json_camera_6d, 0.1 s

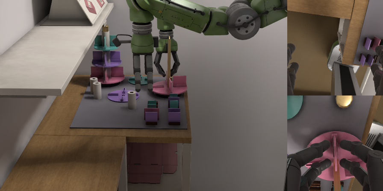R 100 -98 1954, 4 96 28, 100 -5 5, 14, tips 18 -15 147, 18 15 146, -18 15 146, -18 -15 147. L -3 -52 1436, 1 93 38, -6 -38 93, 126, tips 18 74 147, 18 -74 147, -18 -74 147, -18 74 147. Base. Camera 721, -1 -93 -37
{"right": {"position": [0.100, -0.098, 1.954], "rotation": [-0.058, -0.273, 0.960, 0.998, -0.050, 0.046], "gripper": 0.014, "thumb": [0.018, -0.015, 0.147], "index": [0.018, 0.015, 0.146], "middle": [-0.018, 0.015, 0.146], "ring": [-0.018, -0.015, 0.147]}, "left": {"position": [-0.003, -0.052, 1.436], "rotation": [-0.998, 0.032, -0.047, -0.055, -0.375, 0.925], "gripper": 0.126, "thumb": [0.018, 0.074, 0.147], "index": [0.018, -0.074, 0.147], "middle": [-0.018, -0.074, 0.147], "ring": [-0.018, 0.074, 0.147]}, "base": [0.000, 0.000, 0.000]}

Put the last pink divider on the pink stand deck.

{"right": {"position": [0.100, -0.098, 1.954], "rotation": [-0.058, -0.273, 0.960, 0.998, -0.050, 0.046], "gripper": 0.014, "thumb": [0.018, -0.015, 0.147], "index": [0.018, 0.016, 0.147], "middle": [-0.018, 0.015, 0.146], "ring": [-0.018, -0.015, 0.147]}, "left": {"position": [-0.003, -0.052, 1.436], "rotation": [-0.998, 0.032, -0.047, -0.055, -0.375, 0.925], "gripper": 0.126, "thumb": [0.018, 0.074, 0.147], "index": [0.018, -0.074, 0.147], "middle": [-0.018, -0.074, 0.147], "ring": [-0.018, 0.074, 0.147]}, "base": [0.000, 0.000, 0.000]}
